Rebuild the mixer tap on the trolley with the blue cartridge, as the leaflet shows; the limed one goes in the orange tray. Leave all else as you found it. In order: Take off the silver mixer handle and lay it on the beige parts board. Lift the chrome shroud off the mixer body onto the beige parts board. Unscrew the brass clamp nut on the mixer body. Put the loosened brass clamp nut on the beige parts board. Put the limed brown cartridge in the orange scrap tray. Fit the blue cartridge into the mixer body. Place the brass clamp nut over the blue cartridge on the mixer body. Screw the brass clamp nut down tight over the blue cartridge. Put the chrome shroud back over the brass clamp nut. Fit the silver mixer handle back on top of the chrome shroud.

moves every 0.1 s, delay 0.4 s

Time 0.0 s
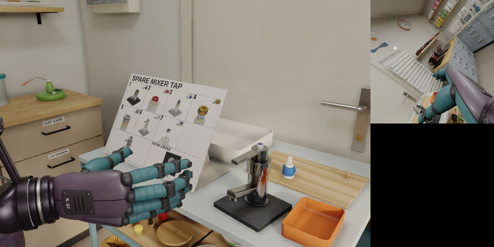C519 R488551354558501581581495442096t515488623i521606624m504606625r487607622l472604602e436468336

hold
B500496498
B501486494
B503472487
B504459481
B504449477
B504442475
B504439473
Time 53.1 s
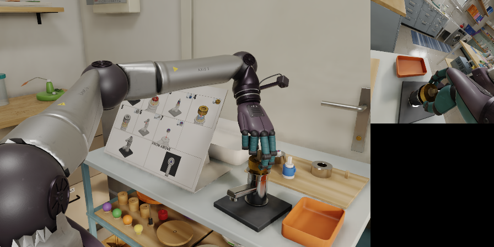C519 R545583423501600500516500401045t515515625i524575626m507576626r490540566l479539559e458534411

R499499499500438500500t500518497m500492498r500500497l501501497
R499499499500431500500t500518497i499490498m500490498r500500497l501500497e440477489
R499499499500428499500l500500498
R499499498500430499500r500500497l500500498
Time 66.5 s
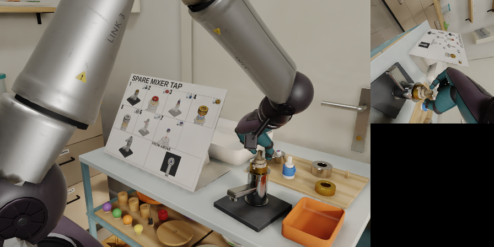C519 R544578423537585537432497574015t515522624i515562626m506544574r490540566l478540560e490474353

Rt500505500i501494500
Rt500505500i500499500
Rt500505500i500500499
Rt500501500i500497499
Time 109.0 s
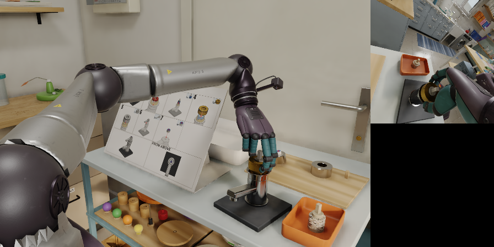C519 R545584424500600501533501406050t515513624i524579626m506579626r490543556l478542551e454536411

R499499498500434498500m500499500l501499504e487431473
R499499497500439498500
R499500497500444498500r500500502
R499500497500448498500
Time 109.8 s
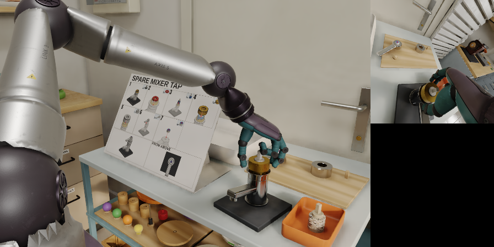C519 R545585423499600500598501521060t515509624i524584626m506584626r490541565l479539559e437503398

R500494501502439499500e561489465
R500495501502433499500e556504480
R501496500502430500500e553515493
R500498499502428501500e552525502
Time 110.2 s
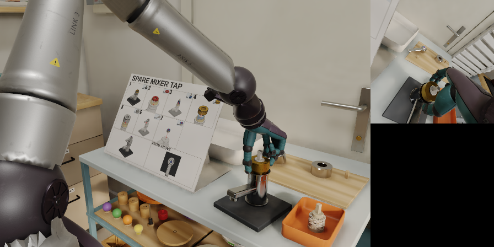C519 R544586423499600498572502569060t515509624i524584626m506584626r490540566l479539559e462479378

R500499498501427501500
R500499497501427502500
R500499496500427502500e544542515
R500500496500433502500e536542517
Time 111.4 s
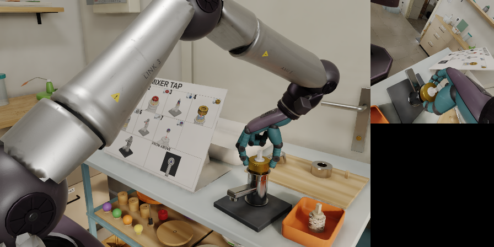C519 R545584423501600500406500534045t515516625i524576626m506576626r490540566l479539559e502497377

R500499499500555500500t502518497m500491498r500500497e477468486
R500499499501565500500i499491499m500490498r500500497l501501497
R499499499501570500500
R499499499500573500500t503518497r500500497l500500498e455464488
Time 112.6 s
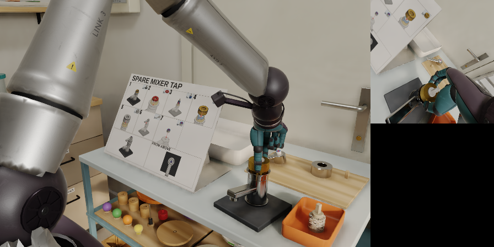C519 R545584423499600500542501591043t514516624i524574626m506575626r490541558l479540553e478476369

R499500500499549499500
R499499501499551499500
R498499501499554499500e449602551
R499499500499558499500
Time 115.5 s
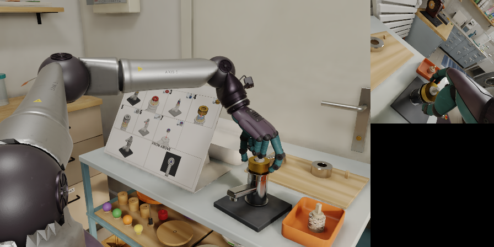C519 R545585424499600501584502446060t515509624i524585626m506585625r490540561l478540555e436528408

R499499498501450499500r500500501l501500501
R499497499501451499500e580431431
R500495500501451498500
R500493500502447498500e567473448
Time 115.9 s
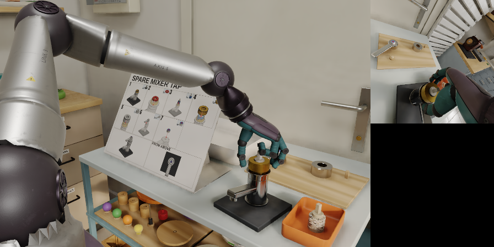C519 R545585423499600500599501514060t515509624i524584626m506584625r490540565l478540558e438502398

R500494500502440499500
R501495500502434500500
R501496500502430500500
R501497499502428501500e552525502
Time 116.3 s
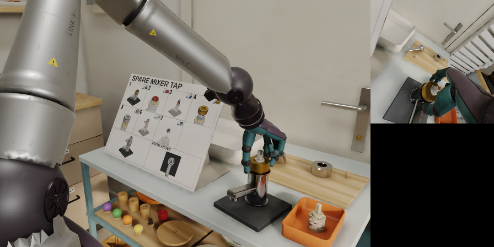C519 R544586423499600499576502565060t515509624i524584626m506584625r490540566l479540559e462479378

R501498498502427501500
R500499497501427502500
R500499496500427501500e543542516
R500499496500433501500e535541518
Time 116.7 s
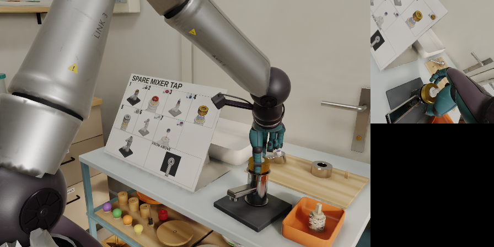C519 R544585424501600498516501599060t515509624i524584626m506584625r490540566l479540559e481477369

R500499496500442501500t500502500m501499500e526538518
R500500497499458502500t500512500i500489500m501488500
R500500497499475501500t500512500
Rt500511500i500488500m500488500
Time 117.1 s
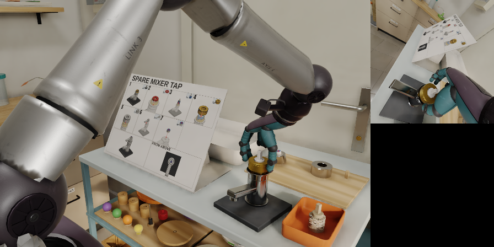C519 R544585424501600500438501578060t515509624i524584626m506584625r490540566l479540559e496488372

R499499499500498500500t500502499i499500499m500501499
R500499499500509500500t500509499i499498499m500499499r500500497l500500498
R500499499500523500500t501517497i499495499m500496498
R500499499500541500500i499494499m499494498r500500497l500500497
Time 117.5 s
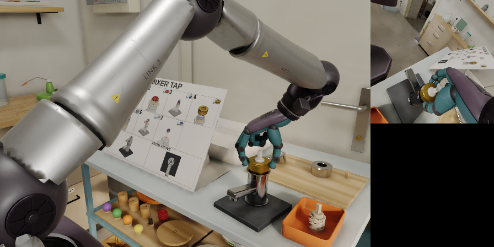C519 R545585423501600500406500534045t516516625i524576626m507576625r490540566l479540559e502498377

R499499499500556500500t501518497i499490499m499491498r500500497e477467485
R499499500501566500500r500500497l501501498
R499499500501571500500r500500497l501501498
R500499500501572500500r500500497l500501498e456464488
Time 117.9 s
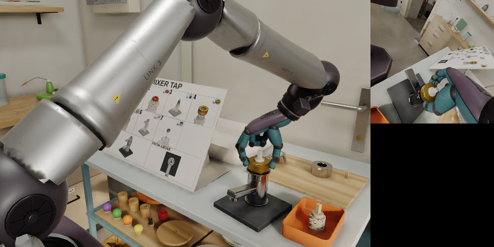C519 R545585423501600500409500540044t515517624i524576625m507576625r490540564l479540558e502497376

R500499499500573500500l500500498
R500499499500571500500r500501497l500500498
R499499499500567499500e451482503
R499500498500562499500
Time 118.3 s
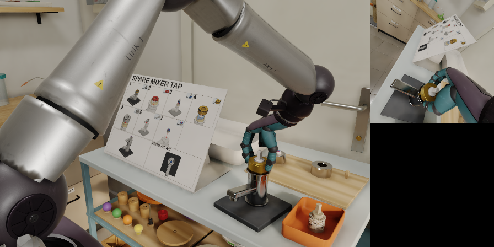C519 R545585423500600500455500589043t515517624i524575626m506575625r490540561l479540555e493485370

R499500498500556499500t503519496r499501499l500501499
R499500498500551499500e436519543
R499501499500549499500
R499500500499548499500t502517497i498490498r500502499
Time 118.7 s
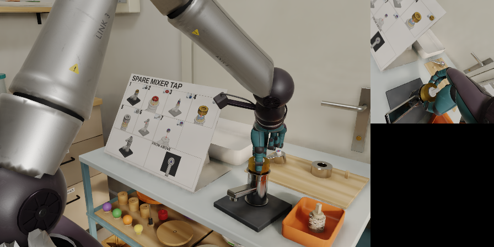C519 R545585423499600500534501594043t514517624i524574626m506575625r490541557l479541552e478476369

R500499500499549499500
R500499500498550499500
R499499500498554498500
R499499500498558499500e470599541
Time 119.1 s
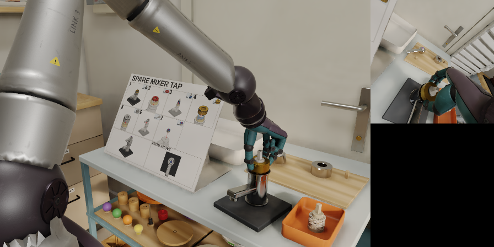C519 R545585423499600501582501557043t516518624i525576626m506576625r490542557l478542551e459480380

R499499500498563499500
R499499499499567499500
R499500498498564499500e534550518
R499500498498556500500
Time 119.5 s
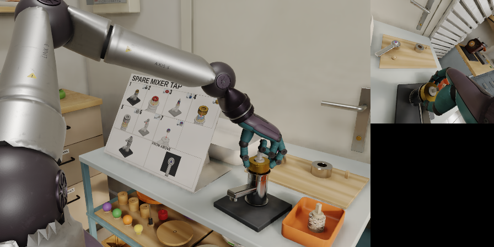C519 R545585423499600501600501503043t515517624i524575625m506575625r490543556l478542551e436506400

R499500498498539500500
R499499498499522500500t509517497m500490497
hold
Rt513517497m500491498
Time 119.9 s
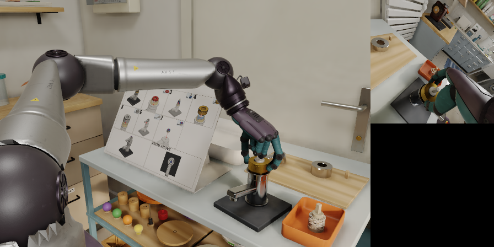C519 R545585424500600502577501437043t512518624i524575625m506576625r490543556l478542551e438530409

hold
hold
Rt504511499i498494499m500494499
Rt500502500i500499500m500499500
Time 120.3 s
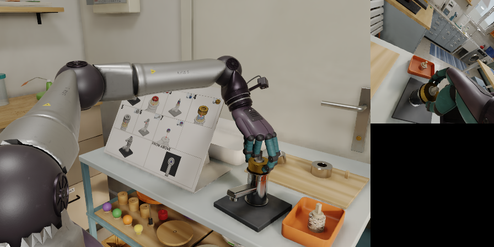C519 R545585423501600501552500415043t511518624i525575625m506576625r490543556l478542551e445534411

Rt499498500i500502500m500502500
Rt499496500i500504500m500504500
Rt500492500i500508500m500508500r500499501l500499501
Rt501488500i499513500m500512500r500500503l500498504
Ri499509500m500509500r500499504l500499503
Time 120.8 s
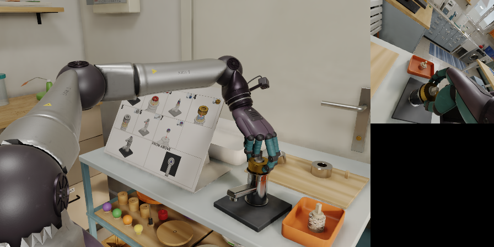C519 R545585423501600500552500414044t514517624i525576626m506576625r490543556l478542551e446534411

Rt501495500m500504500r500498507l501498503
Rt501499500l501499504
Rr500500503l501499504
Rr500500502
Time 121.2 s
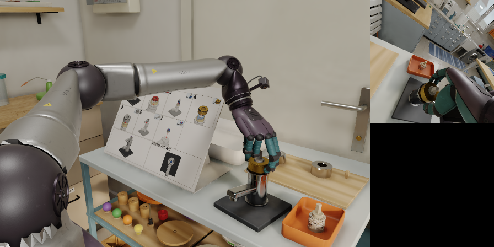C519 R544585423501600500551500414061t513509624i525585626m506585626r490543557l478541553e446534411

hold
R500495499l500500501
R500484499r500499501
R500471499e504489499
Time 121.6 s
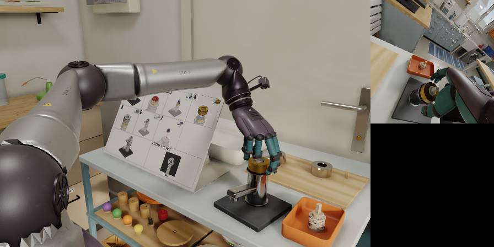C519 R545585423501600500551500414070t515504624i524590626m506589626r490541564l479539558e446535411

R500462499e504485498
R502458500499496500500e504483497
R507457504497490499500e504483497
R513460509494480498500t500499500m500501500e501487497
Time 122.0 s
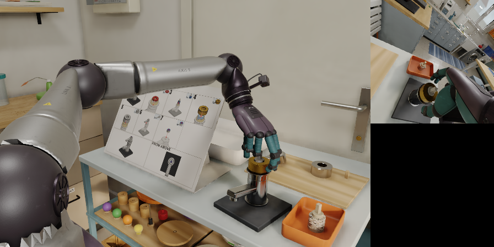C519 R544582423501600500551500414070t515504624i524590626m506589626r490540565l479539559e446534411

R520471516490469497500
R525482521487460496500t500499500i500501500
R528491524485455495500m500501500
R530496525484453494500t500499500i500501500m500501500
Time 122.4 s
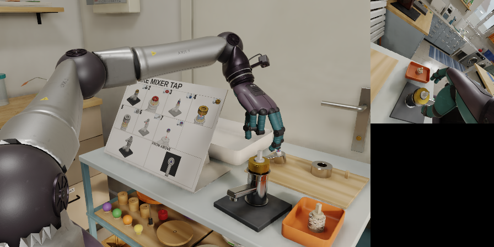C519 R546569424501600498557498418070t515504624i524590626m506589626r490540566l479539559e447528410

R530499525484452493500i500501500e491499499
R530500524484451493500t500498500i500501500m500501500e494494498
R530500524485451493500e498486496
R530500524485451494500i500501500m500501500e506475493
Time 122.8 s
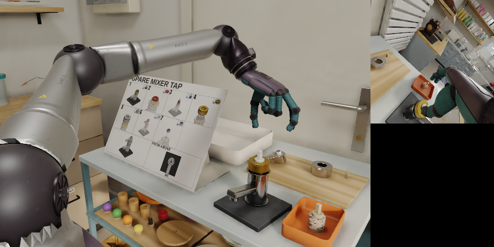C519 R554563431509599486586485451072t515504624i524590626m506590626r490540566l479539559e446526409

R530501523485451494500m500501500
R531501522485451494500t500499500i500501500m500501500
R531502521485451494500i500501500m500501500
R530501521485452494500t500499500i500501500m500501500
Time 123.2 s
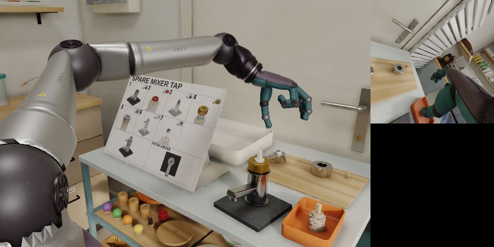C519 R565562439526594477597475507074t515502624i524591626m506591625r490540566l479539559e444524408

R528499521487454494500m500501500
R526497521488456494500t500499500i500501500m500501500
R525497520489457494500m500501500e584467445
R526497520489457494500i500501500m500501500
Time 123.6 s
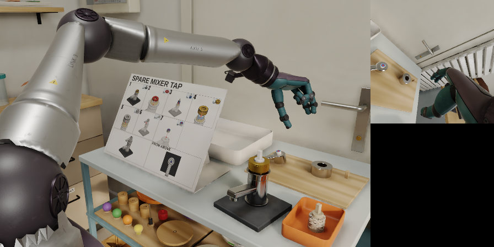C519 R576563447543588480576477561076t515501624i524592626m506592625r490540566l479539559e453509403

R527504519489459495500
R527514516490462496500
R523526512492469497500
R518536507495478498500
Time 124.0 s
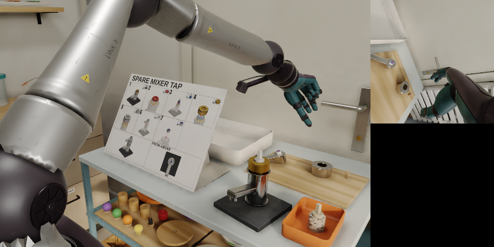C519 R585564455556582491535487593078t515500624i524593626m506593625r490540566l479539559e477493388

R512541504498486499500
R507543502
R504543500
R503543500
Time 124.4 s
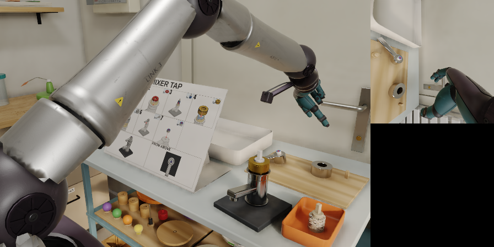C519 R593570461561579504495498600079t515500624i524594626m506594625r490540566l479539559e501497377

R503541499
R502540500
R501531499
hold
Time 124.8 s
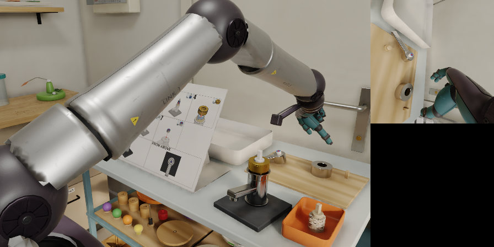C519 R596584462561579509486500599079t515500624i524594626m506594625r490540566l479539559e511506375

R500507499
hold
hold
hold
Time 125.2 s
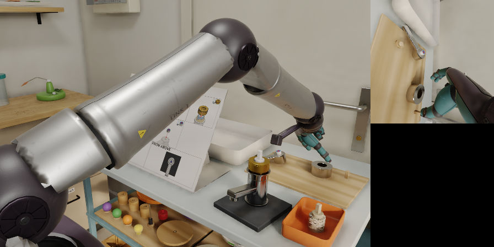C519 R597596462561579509486500599079t515500624i524594626m506594625r490540566l479539559e516514375

hold
hold
R499498499
hold
hold
R499499499
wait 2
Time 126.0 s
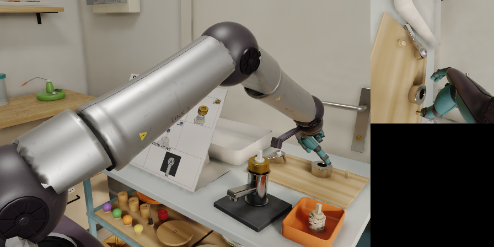C519 R597597462561579509486500599079t515500624i524594626m506594625r490540566l479539559e517515375

R504510499
R508520498
R509528498e508527506
R507527498
R504519499
hold
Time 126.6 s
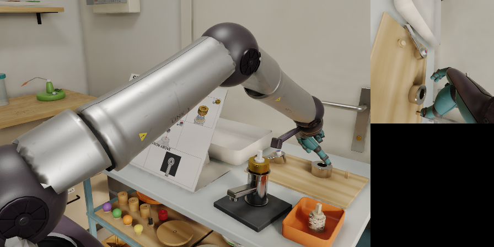C519 R598599462561579509486500599079t515500624i524594626m506594625r490540566l479539559e517515375

hold
Rt500505500i500496500m500495500
hold
Rt500505500m500495500
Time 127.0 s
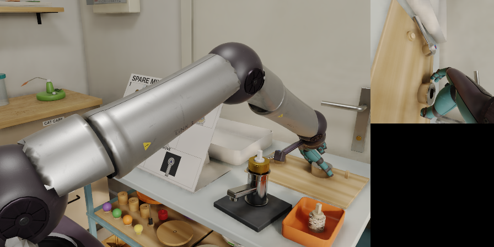C519 R600607462561579509486500599079t515500624i524594626m506594625r490540566l479539559e519523376

Rt500505500i500496500m500495500
Rt500505500m500495500
Rt500504500i500497500m500495500
Rt500504500i500496500m500495500
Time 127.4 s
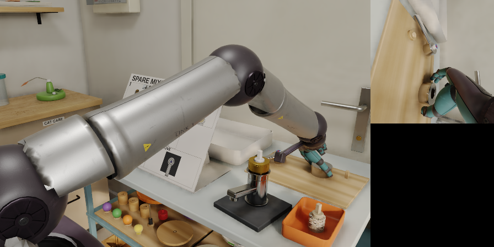C519 R600607462561579509486500599071t515504624i524590626m506590625r490540566l479539559e519524376

Rt500504500i500496500m500495500
Rt500504500i500496500m500495500
Rt500499500i500496500m500495500
Rt500499500i500495500m500500499
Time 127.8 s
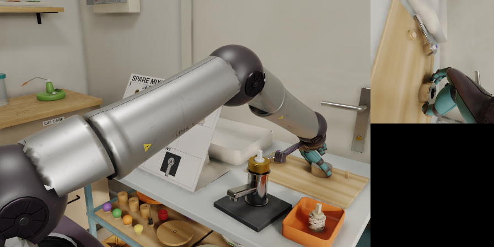C519 R600607462561579509486500599061t515509624i524586626m506584626r490540566l479539559e519524376

Ri500495500
Ri500495500m500501500
Rt500504500i500499500m500498500
Rt501509500i499498500m500495500r500500498l500501499
Rt501513499i499496499m500494499r500500497l501500497
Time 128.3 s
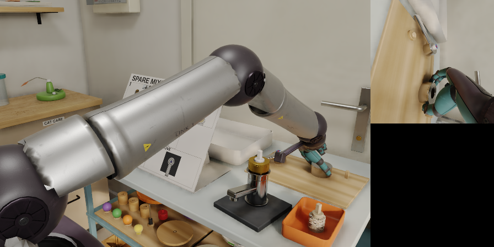C519 R600607462561579509486500599055t515509624i524580626m506580625r490540566l479539559e519524376

Ri499495499r500500497l501501497
Rt501512499i500493499m500494499r500500497
Rr500500497l501500498
R499492499t501516498i499491499m500491498r500500497l500500498
R499481499t501518498i499490499r500500497l500500498
R498468498t501519498m500490498r500501497l500500498
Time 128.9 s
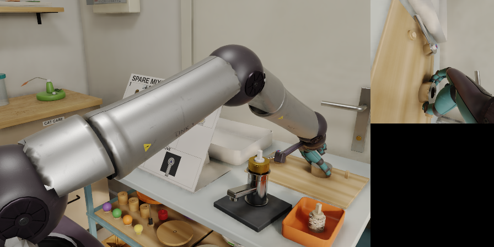C519 R600607462561579509486500599052t515511624i523579625m506579625r490540563l479540557e519524376

R496460497i499490499l500501498
R488458491499500500500r500501498l500501498
R477460484
R465463475r499501499l500501499
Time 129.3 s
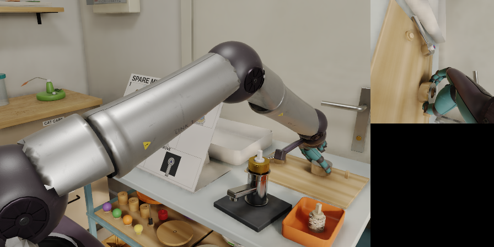C519 R600604462561579509486500599052t515512624i524579626m506578625r490540559l479540554e519522376

R456468469
R451472465
R448475465500500501500r500502499
R447476464
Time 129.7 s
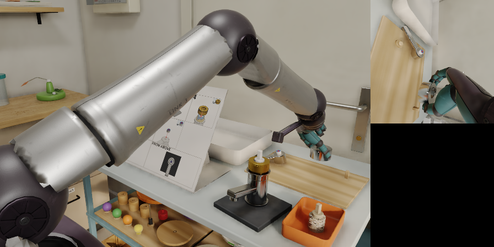C519 R596591459561578509486500599051t515511624i524578626m507578625r490541557l479541552e515511373

R447476464
R447476463
R448476463
R448476464
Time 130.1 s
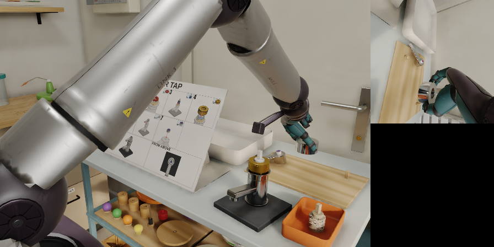C519 R580582448561579509486500599051t515511624i524578626m507578625r490543556l478542551e510492361

R448476464
R451482466500500501500
R456493469
R467507476
